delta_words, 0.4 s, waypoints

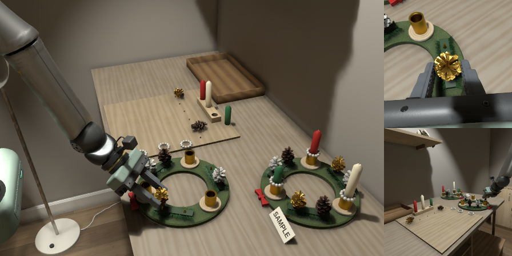R -90 614 589, 73 65 -22, -29 0 -96, 37. Camera 1572, -1 57 82, 100 1 0

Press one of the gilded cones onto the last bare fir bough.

R down 3 tipaway 0 close 12
